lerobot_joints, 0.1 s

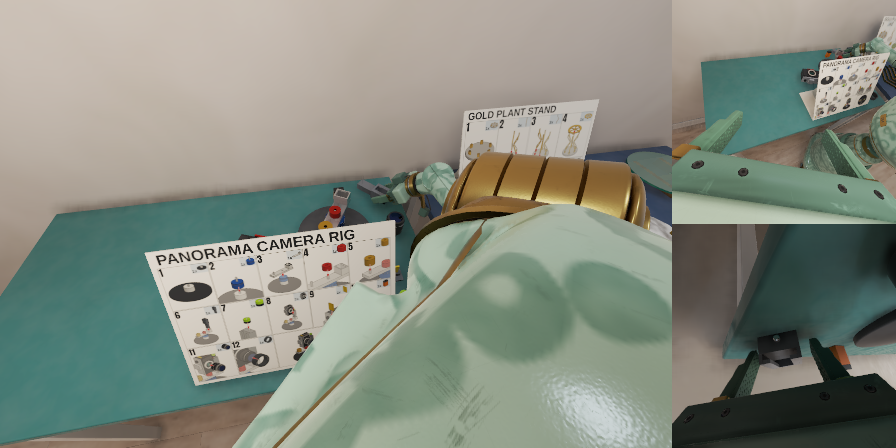R joints -12 34 42 69 92 -60 -45, 334 -659 21, 73 -5 -68, 5 100 -1, 69. L joints 69 67 -41 93 -91 98 -79, 490 311 411, 23 -72 -65, -96 -29 -2, 110. Torso joints 389. Base. Head -54 50. Camera 94 -62 621, 37 -52 -77, -81 -58 0
{"right_j1.pos": -11.7, "right_j2.pos": 34.1, "right_j3.pos": 42.2, "right_j4.pos": 69.3, "right_j5.pos": 92.3, "right_j6.pos": -60.0, "right_j7.pos": -44.6, "right_grip.pos": 63, "left_j1.pos": 69.1, "left_j2.pos": 67.4, "left_j3.pos": -41.4, "left_j4.pos": 93.0, "left_j5.pos": -91.4, "left_j6.pos": 98.1, "left_j7.pos": -78.7, "left_grip.pos": 100, "t1.pos": 388.9, "forward.pos": 0.0, "left.pos": 0.0, "turn_left.pos": 0.0, "pan.pos": -54.3, "tilt.pos": 50.5}

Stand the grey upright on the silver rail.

{"right_j1.pos": -10.8, "right_j2.pos": 34.2, "right_j3.pos": 41.8, "right_j4.pos": 68.1, "right_j5.pos": 92.1, "right_j6.pos": -59.6, "right_j7.pos": -45.3, "right_grip.pos": 63, "left_j1.pos": 69.1, "left_j2.pos": 67.4, "left_j3.pos": -41.4, "left_j4.pos": 93.0, "left_j5.pos": -91.4, "left_j6.pos": 98.1, "left_j7.pos": -78.7, "left_grip.pos": 100, "t1.pos": 388.9, "forward.pos": 0.0, "left.pos": -0.3, "turn_left.pos": 0.0, "pan.pos": -54.3, "tilt.pos": 50.5}
